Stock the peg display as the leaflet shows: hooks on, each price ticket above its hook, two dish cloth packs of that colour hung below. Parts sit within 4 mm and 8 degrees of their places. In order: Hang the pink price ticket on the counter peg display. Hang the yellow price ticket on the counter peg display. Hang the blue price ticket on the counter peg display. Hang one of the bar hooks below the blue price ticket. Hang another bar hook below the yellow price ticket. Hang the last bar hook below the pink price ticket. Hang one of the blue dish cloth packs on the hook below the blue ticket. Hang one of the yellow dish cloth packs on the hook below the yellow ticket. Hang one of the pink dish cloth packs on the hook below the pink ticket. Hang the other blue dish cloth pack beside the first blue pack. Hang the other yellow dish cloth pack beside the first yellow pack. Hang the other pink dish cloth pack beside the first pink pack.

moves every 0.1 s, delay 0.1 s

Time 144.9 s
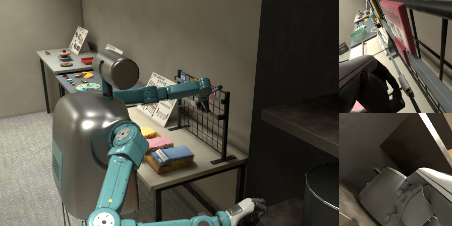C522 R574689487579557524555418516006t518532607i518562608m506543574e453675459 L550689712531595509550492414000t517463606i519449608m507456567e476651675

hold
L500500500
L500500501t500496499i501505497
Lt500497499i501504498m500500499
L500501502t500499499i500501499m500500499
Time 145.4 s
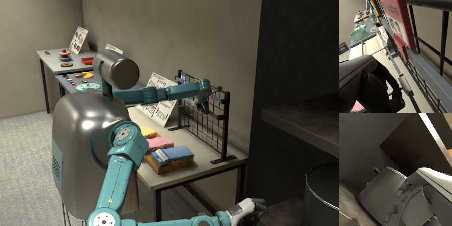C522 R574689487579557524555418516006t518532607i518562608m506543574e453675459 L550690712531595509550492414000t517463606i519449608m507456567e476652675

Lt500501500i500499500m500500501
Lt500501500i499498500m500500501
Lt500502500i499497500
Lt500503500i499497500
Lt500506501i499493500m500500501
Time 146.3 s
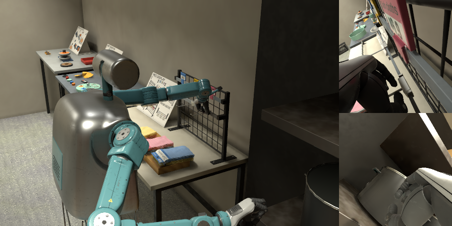C522 R574689487579557524555418516006t518532607i518562608m506543574e453675459 L550690712531595509550492414008t517471606i518439608m507456569e476652675

Lm500500502
Lt500498500m500500502
hold
Lm500500502
hold
L498495499
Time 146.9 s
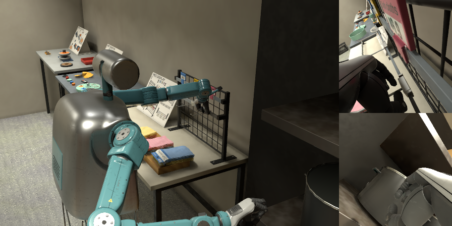C522 R574689487579557524555418516006t518532607i518562608m506543574e453675459 L550690712531595509550492414006t518468607i518438608m507456573e476652675

L495486497
L486479493500501500500
L473477486501502500500e476505528
L465481483503505499500e469508533
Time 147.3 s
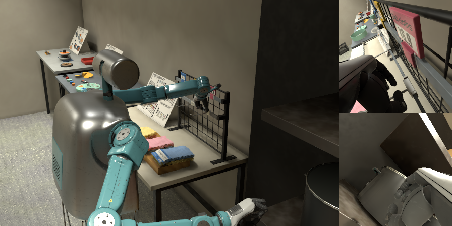C522 R574689487579557524555418516006t518532607i518562608m506543574e453675459 L547685711532594509549492413005t518468606i518438608m507456574e473652679

L468489485506510499500e467510530
L474495488508514499500e469509525
L480500491509516499500e470508521
L483502493509516498500e471506518
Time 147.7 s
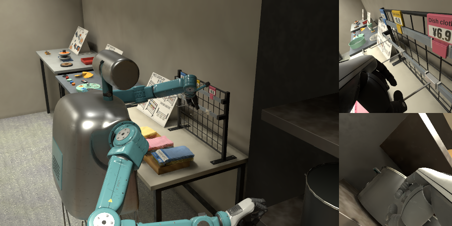C522 R574689487579557524555418516006t518532607i518562608m506543574e453675459 L535679705535593513537499407005t518468606i518438608m507456574e460656691

L484503494509516498500
L485504493509516498500
L485504494509516498500
L484505493509516498500
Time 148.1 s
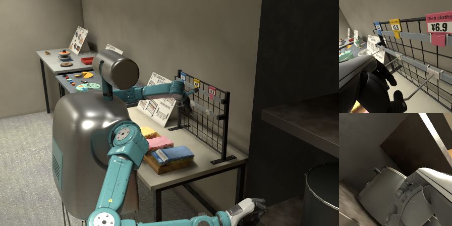C522 R574689487579557524555418516006t518532607i518562608m506543574e453675459 L528680702542589517515511402005t518468606i518438608m507456574e448658698

L483505493509516498500
L483507493509516498500
L483508494509516498500
L482508493509516498500
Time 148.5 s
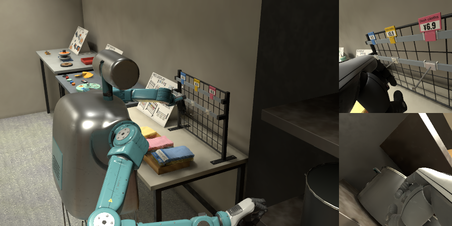C522 R574689487579557524555418516006t518532607i518562608m506543574e453675459 L521682699548586518492525403005t518468606i518438608m507456574e435660703

L481509493509516497500
L480511493509516497500
L480512492509517498500
L480512492509516498500
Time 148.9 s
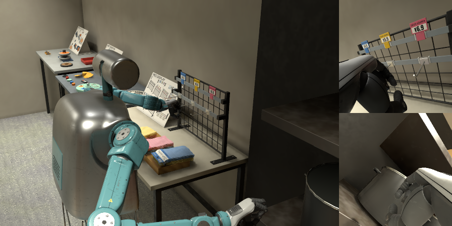C522 R574689487579557524555418516006t518532607i518562608m506543574e453675459 L514686696556581518472538412005t518468606i518438608m507456574e419659706

L480512492509516497500
L483511493507513498500
L490506496504507499500
hold
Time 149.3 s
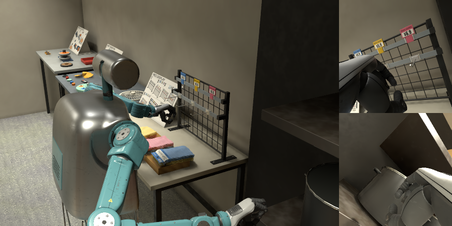C522 R574689487579557524555418516006t518532607i518562608m506543574e453675459 L506691692562577515455550426005t518468606i518438608m507456574e404657706

hold
hold
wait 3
L501500501
hold
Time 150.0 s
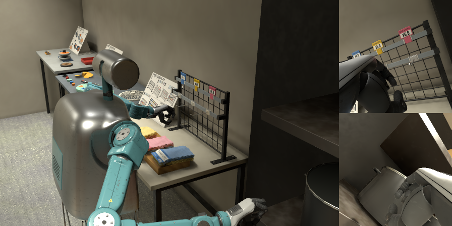C522 R574689487579557524555418516006t518532607i518562608m506543574e453675459 L505691692562577514454551427005t518468606i518438608m507456574e402656706

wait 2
Lt500501501i500499502m500500501
Lt500506507i499491510m499501510
Lt501518516i499476517m498488533
Lt499533517i501463514m497459548
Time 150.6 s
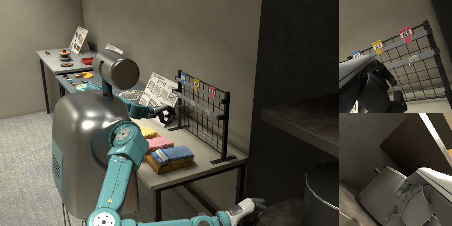C522 R574689487579557524555418516006t518532607i518562608m506543574e453675459 L506691692562577514454551427008t518469608i518436611m506457576e403656706

Lt500537510i501467506m498445540
Lt498526502i504480499m499453519
Lt498513498m500471503
Lt498506498m501486499
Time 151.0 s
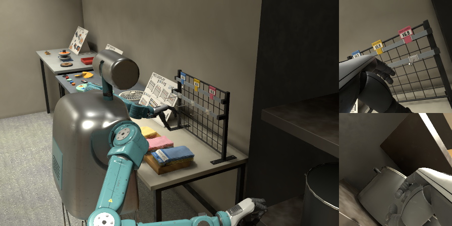C522 R574689487579557524555418516006t518532607i518562608m506543574e453675459 L506691692562577514454551427089t517507625i518397625m504408626e403656706

Li501499500
Lm500497500
L499501499500501500500t499494501i501505501m500503500
L488513495503505499500t500487501i500512501m500509500
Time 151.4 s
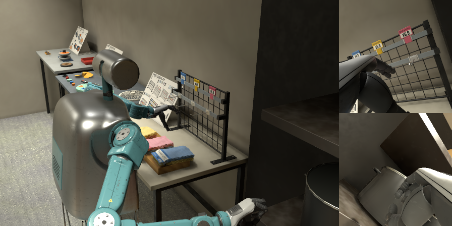C522 R574689487579557524555418516006t518532607i518562608m506543574e453675459 L506691692562577514454551427096t516512623i521394624m504394625e403656706

L473530490507511498500t500483501i500512501m500513500
L464541486509515498500t500486500i500512500m500513500
L463543484509516498500t500486500i500512500m500513500
L464543484509516498500t500487500i500512500m500512500
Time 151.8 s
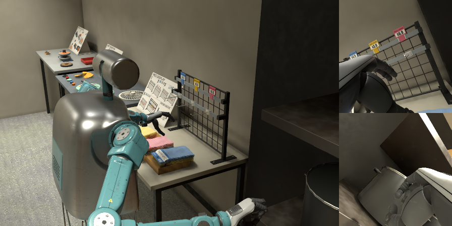C522 R574689487579557524555418516006t518532607i518562608m506543574e453675459 L496701689565575512446558439075t516496624i521407625m504406625e394655704

L464542485509516498500t500488500i500512500m500512500
L464542486508515498500t500496500i500510500m500512500
L465542487508514498500t500498500i500505500m500505500
L479540492506511498500t500498500i500504500m500505500e507516499
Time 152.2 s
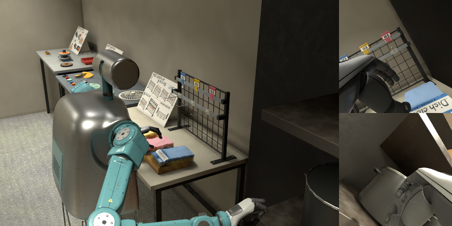C522 R574689487579557524555418516006t518532607i518562608m506543574e453675459 L481719682570571507436566460047t515483624i521422625m504421625e387655702

L498536499503507499500
L507523502i500503500m500501500
Lt500501500i500501500m500501500
Lt500498500i500502500
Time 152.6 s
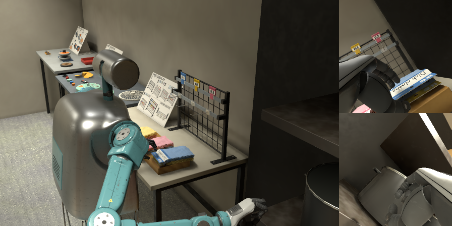C522 R574689487579557524555418516006t518532607i518562608m506543574e453675459 L477734680572570503434569471041t515482624i521426625m504425625e391663701

L500499501t500499500i500499500
hold
L502500502
L508500504501500500500
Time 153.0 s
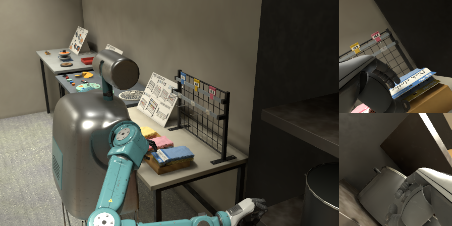C522 R574689487579557524555418516006t518532607i518562608m506543574e453675459 L477734681571570503434569471040t515481624i521426625m504426625e391663701

L512499505
L512499505
L508500503
L506500502
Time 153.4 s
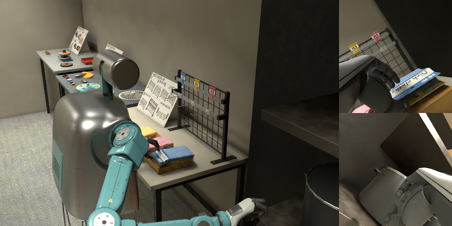C522 R574689487579557524555418516006t518532607i518562608m506543574e453675459 L481734682571570504434569472040t515481624i521426625m504426625e393663701

L504500502501499497500t500496500i500505500m500504500
L501499501504500491500t500495500i500510500m500510500
L497499499506500486500t500501500i500512500m500512500
L495498498507500484500t500498500i500501500m499500500
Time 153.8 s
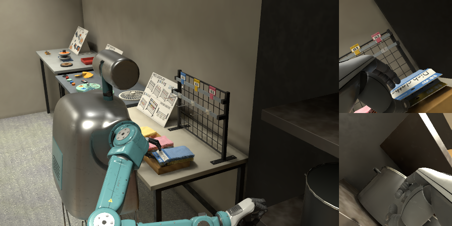C522 R574689487579557524555418516006t518532607i518562608m506543574e453675459 L483733683575566505438573473034t516479624i521430626m504430625e394666701

L496497498507500484500t500491499i500503499m500500499
L496498498507500484500t501482497i500506498m500501499
L497499498505500487500t501480495i500511496m500505498
L498499499503500493500t501485496i500509497m500505499
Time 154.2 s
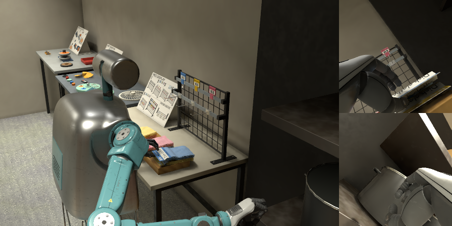C522 R574689487579557524555418516006t518532607i518562608m506543574e453675459 L482732683588546511456588482021t516471623i521437625m504434625e397674698

Lt501490497i500506498m500505499
Lt500495499
L500500500500500500500t500496499i499505499m500503500
Lt500495499i499506499m500503500
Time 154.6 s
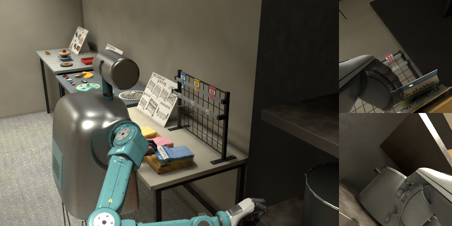C522 R574689487579557524555418516006t518532607i518562608m506543574e453675459 L481731683591540512462591484002t516459620i521444623m504440623e398676697

Lt501494499
Lt501493498i500507498m500503499
Lt501492497i500508497m500504499
Lt501491497
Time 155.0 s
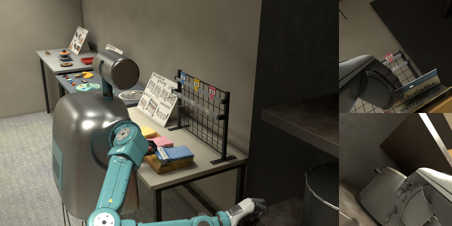C522 R574689487579557524555418516006t518532607i518562608m506543574e453675459 L481731682591540512462591484000t516458621i520445623m504441624e398676697

hold
Li500508497
hold
Li499509497
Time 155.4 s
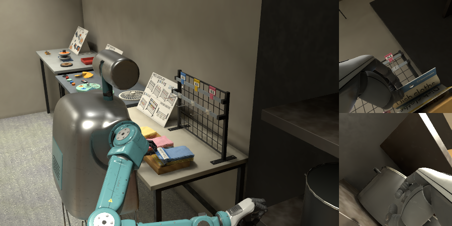C522 R574689487579557524555418516006t518532607i518562608m506543574e453675459 L481731682591540512462591484000t516458622i521445623m504443624e398676697

L503494501498500504500t501491497i499509497
L508483503495500511500
L512473506493500516500
L513467506492500518500t501489496i500509496m500503499
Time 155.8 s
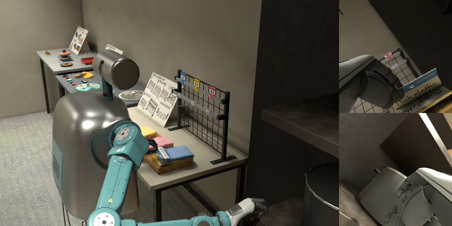C522 R574689487579557524555418516006t518532607i518562608m506543574e453675459 L483728683588546511456588481000t516458622i521446624m504443624e396671699

L517462508492500518500
L522455510492500518500
L524455510493500517500
L522462508494500514500
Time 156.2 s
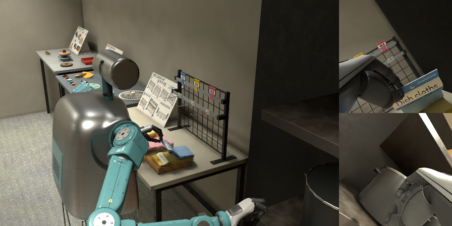C522 R574689487579557524555418516006t518532607i518562608m506543574e453675459 L490713687572569505435570471000t516458622i522446624m504443624e389653702

L520469508494500512500
L520472509495500511500
L520474509495500510500
L521477509495500510500
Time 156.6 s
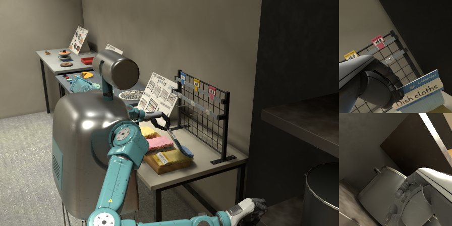C522 R574689487579557524555418516006t518532607i518562608m506543574e453675459 L498699690558581498423554466000t516458622i522446624m504443624e387646703

L521478509495500511500
L523477511495499512500
L526475511495500513500
L525476509494501512500i499510496
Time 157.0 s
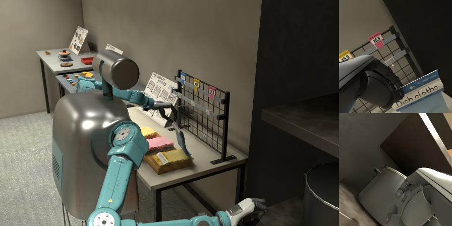C522 R574689487579557524555418516006t518532607i518562608m506543574e453675459 L507690694545589493416539462000t516458622i522446624m504443624e394647705

L515485505496501508500
L504495501e507495502
Le501497500
hold
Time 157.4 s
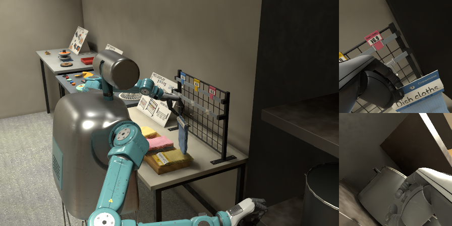C522 R574689487579557524555418516006t518532607i518562608m506543574e453675459 L513683696534593487412527462000t516458622i522446624m504443624e403647707

L500501500
hold
hold
hold
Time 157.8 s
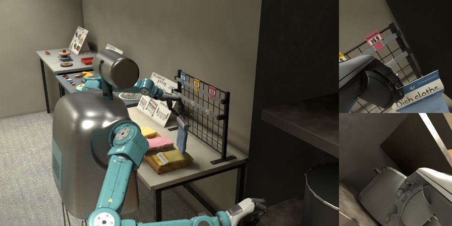C522 R574689487579557524555418516006t518532607i518562608m506543574e453675459 L513683696534593487412527462000t516458622i522446624m504443624e403647707

hold
hold
hold
hold
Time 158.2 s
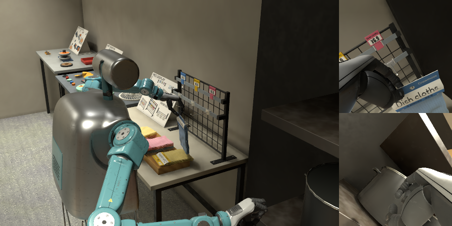C522 R574689487579557524555418516006t518532607i518562608m506543574e453675459 L513683696534593487412527462000t516458622i522446624m504443624e403647707

hold
hold
hold
hold
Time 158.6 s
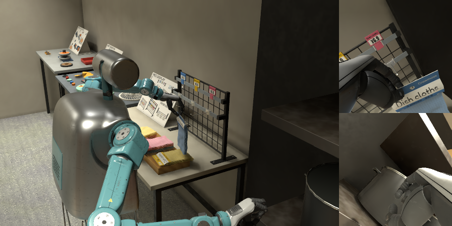C522 R574689487579557524555418516006t518532607i518562608m506543574e453675459 L513683696534593487412527461000t516458622i522446624m504443624e403647707

hold
Lt502489496i498511496m501503500
hold
hold
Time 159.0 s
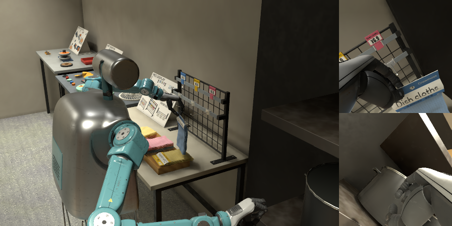C522 R574689487579557524555418516006t518532607i518562608m506543574e453675459 L513683696534593487412527461000t516458622i522446624m504443624e403647707

hold
hold
Lt502488495i500512495m500504499
hold
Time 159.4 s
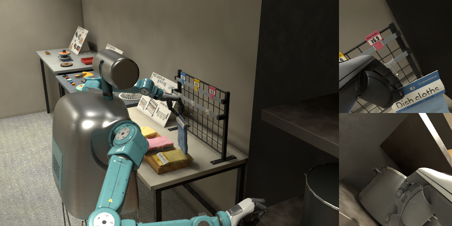C522 R574689487579557524555418516006t518532607i518562608m506543574e453675459 L513683696534593487412527461000t516458622i520446625m505443625e403647707

hold
hold
hold
hold
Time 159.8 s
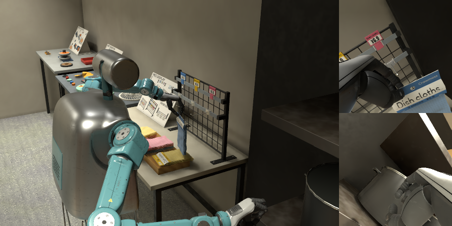C522 R574689487579557524555418516006t518532607i518562608m506543574e453675459 L513683696534593487412527461000t516458622i522446625m505444625e403647707

hold
B500501500
B501507503
B502518508
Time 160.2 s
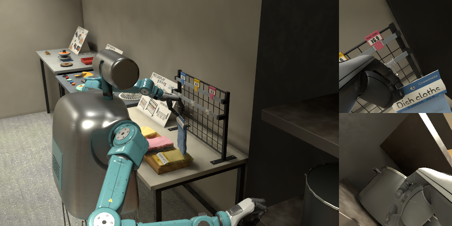C522 R574689487579557524555418516006t518532607i518562608m506543574e453675459 L513683696534593487412527461000t516458622i522446625m505444625e403647707

B504529513
B505540517
B506549521
B506556524
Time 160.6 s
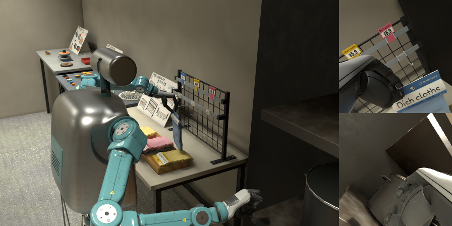C522 R573689503578557527554418518006t518532607i518562608m506543574e454675471 L504683710534593489413527458000t516458622i522446625m505444625e394647717

B506560526
Lt503488496 B507563527
B507563528
B507561527
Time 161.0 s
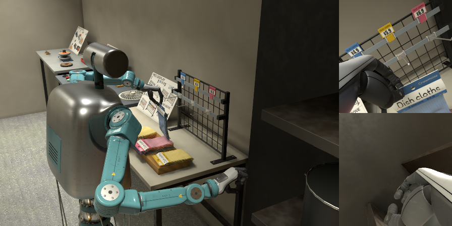C522 R568689540575557533553418522006t518532607i518562608m506543574e452675498 L483683741535593491417527452000t516458622i522447625m505444625e373647739

B506558525
B506552522
B505544519
B504534516
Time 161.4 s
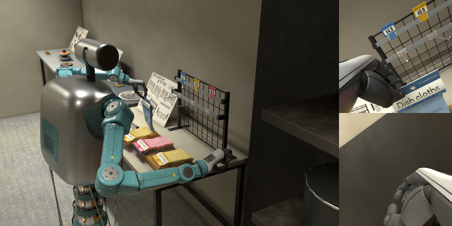C522 R560688576573557538551418527006t518532607i518562608m506543574e448675525 L460683769536593494421527445000t517459623i522446625m505444625e351647759

B503524511
B501512505
hold
hold
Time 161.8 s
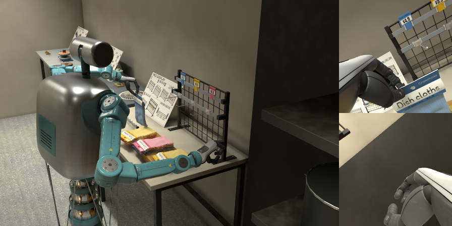C522 R556688591571557541550418528006t518532607i518562608m506543574e445675536 L449684781536593495423527442000t517459623i522446625m505444625e340647767

hold
hold
hold
hold
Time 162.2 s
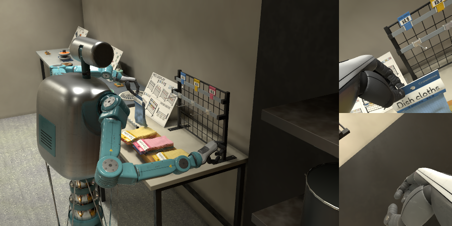C522 R556689590571557541550418528006t518532607i518562608m506543574e445675536 L450683781536593495423527443000t517459623i522446625m505444625e340647766

hold
hold
hold
hold
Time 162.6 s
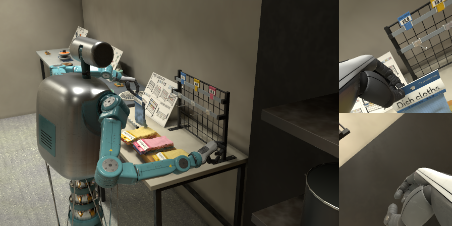C522 R556689591571557541550418528006t518532607i518562608m506543574e445675536 L450683781536593495423527443000t517459623i522446625m505444625e340647766

hold
hold
hold
hold
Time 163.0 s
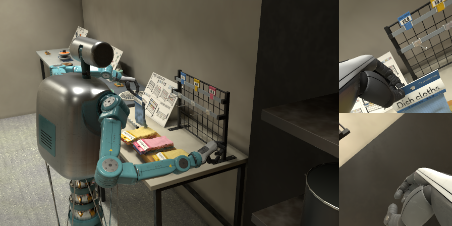C522 R556689591571557541550418528006t518532607i518562608m506543574e445675536 L450683781536593495423527443000t517459623i522446625m505444625e340647766

hold
hold
hold
hold
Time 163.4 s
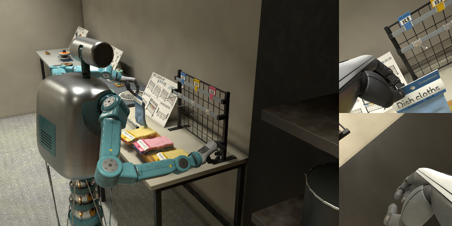C522 R556689591571557541550418528006t518532607i518562608m506543574e445675536 L450683781536593495423527443000t517459623i522446625m505444625e340647766

hold
hold
hold
hold
L521497493497503504500
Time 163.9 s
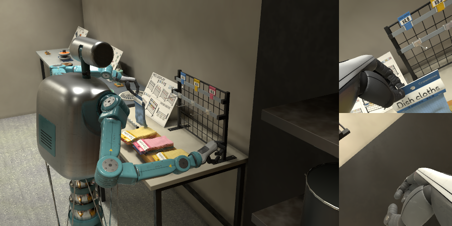C522 R556689591571557541550418528006t518532607i518562608m506543574e445675536 L450683781536593495423527443000t517459623i522446625m505444625e340647766

L542494487494506509500
L553492483493508511500
L551491483493507511500
L548492485494507510500
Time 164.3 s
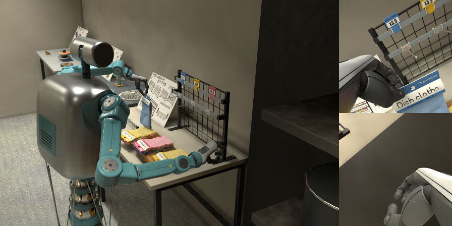C522 R556689591571557541550418528006t518532607i518562608m506543574e445675536 L466681775524596485416512448000t517459623i522446625m505444625e358648771

L546495489495506508500
L539501498497503505500e546496494
L529504506499501502500e532497494
L515503507500500500500e516498497
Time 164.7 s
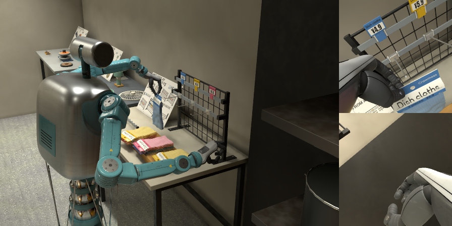C522 R556689591571557541550418528006t518532607i518562608m506543574e445675536 L483680772512597477412500453000t517459623i522446625m505444625e382647770

hold
hold
hold
hold
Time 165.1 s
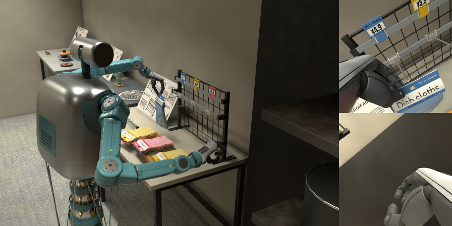C522 R556689591571557541550418528006t518532607i518562608m506543574e445675536 L486681773512597477411500453000t517459623i522446625m505444625e386646769

hold
hold
hold
hold
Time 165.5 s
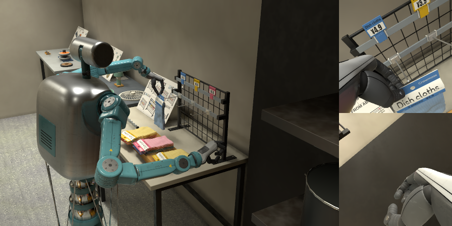C522 R556689591571557541550418528006t518532607i518562608m506543574e445675536 L486681773512597477412500453000t517459623i522446625m505444625e386646769

hold
hold
hold
hold
